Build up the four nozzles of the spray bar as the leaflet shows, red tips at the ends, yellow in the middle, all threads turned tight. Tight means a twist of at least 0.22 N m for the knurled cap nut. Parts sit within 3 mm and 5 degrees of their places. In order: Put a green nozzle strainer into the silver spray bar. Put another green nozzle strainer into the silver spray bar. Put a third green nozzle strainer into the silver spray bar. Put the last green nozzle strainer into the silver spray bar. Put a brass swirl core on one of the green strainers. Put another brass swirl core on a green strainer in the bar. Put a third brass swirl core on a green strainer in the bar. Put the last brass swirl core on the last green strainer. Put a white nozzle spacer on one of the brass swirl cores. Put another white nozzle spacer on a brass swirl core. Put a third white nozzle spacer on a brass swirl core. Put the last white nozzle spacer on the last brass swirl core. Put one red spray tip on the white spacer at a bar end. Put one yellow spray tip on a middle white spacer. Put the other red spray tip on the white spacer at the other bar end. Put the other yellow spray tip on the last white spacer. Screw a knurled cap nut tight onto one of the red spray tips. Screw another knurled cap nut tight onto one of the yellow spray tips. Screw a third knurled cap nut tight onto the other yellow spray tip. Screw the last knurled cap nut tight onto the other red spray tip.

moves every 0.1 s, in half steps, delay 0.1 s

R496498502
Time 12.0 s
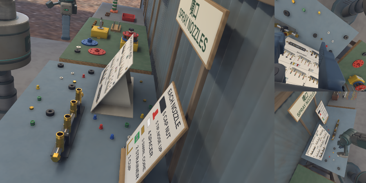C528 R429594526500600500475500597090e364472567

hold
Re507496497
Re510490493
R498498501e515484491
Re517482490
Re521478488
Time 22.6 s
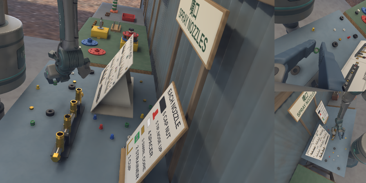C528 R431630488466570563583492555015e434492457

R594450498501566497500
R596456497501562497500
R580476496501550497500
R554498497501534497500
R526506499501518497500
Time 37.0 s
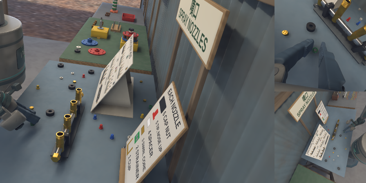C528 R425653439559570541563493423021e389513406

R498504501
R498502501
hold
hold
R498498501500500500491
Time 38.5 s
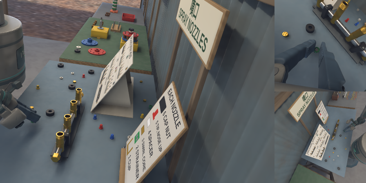C528 R425649439559570540562492422015e389511407

R569412488499504498500
R581418485499504498500
R587424484499504498500
R588428481498506496500
R591434482
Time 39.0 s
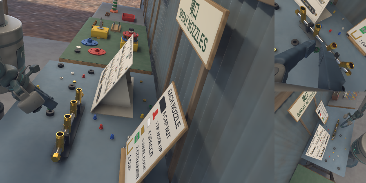C528 R445629435561570538559491420015e398491420

R586442482498504496500
R571468487
R549490491498504496500
R524502495
hold
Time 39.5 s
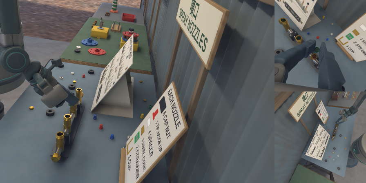C528 R463620432563569535557489418015e406484430

R498498501
hold
R496500500
R490512493
R483526486
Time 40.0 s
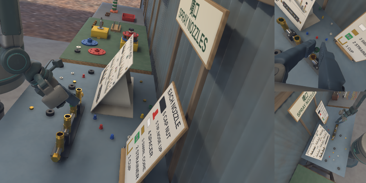C528 R464621431564569535556489418015e406484430

R483534486
R486532489
R492526497498500501500
R496520500
R499514503
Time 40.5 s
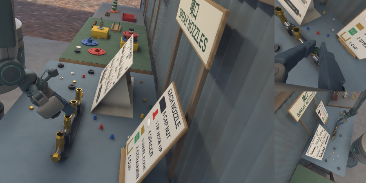C528 R461629428564569535557489418015e406491425

R498508501
R498504501
hold
hold
hold
R496498502500500500510
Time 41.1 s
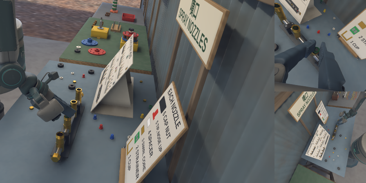C528 R461631428563569534557489418015e407494424

R496498502500500500506
hold
hold
hold
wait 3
R500472500500498500500
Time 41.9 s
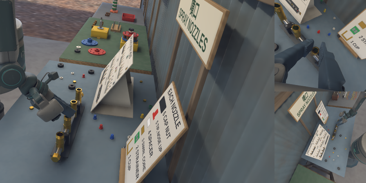C528 R461631428563569534557489418021e407494424

R500444500497494503500
R498412501488482512500
R494396507479466521509
R501386511471456522500
R510390517467452524500
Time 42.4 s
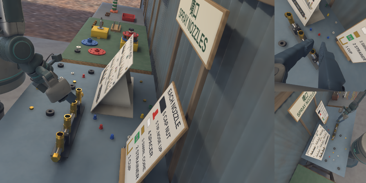C528 R461613429551578536570487430021e404478434

R526398528464450521500
R541408541461446520500
R556424554458442515500
R568442566459440510500
R578462574460436505500
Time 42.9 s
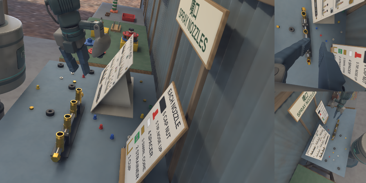C528 R471590438522595523595484474030e404459459

R588478580461432501500
R593488582464430494500
R595492586470430492500
R593494587475430489500
R593496587482430489500
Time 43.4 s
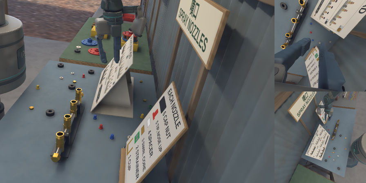C528 R495586459516599502591484538030e414459478

R590494584489434490500
R584496580495438494500
R577496575499444494500
R570500571501448497500
R568506570502450499500
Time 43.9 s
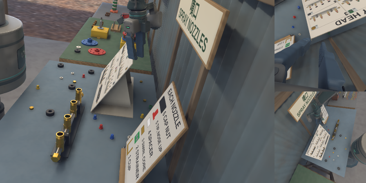C528 R517586480520598505556484581030e425467487

R568514570503452501500
R568530570503452503500
R564546567503452503500
R550562552503456503500
R533566538503462503500
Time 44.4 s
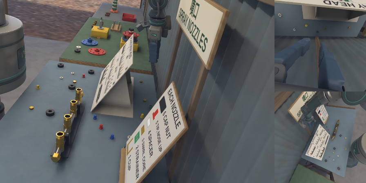C528 R535594497513598513517484597030e439484493

R517564523502472504500
R508556512501478502500
R501544506500484500500
R497532503500488500500
R497514503
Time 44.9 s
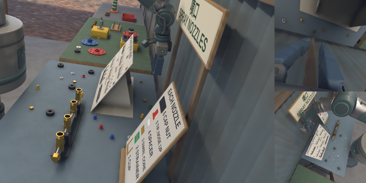C528 R539609501507598517496484599030e448502494

R496504502500498500500
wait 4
R496496502
hold
hold
R496512502
R496530502
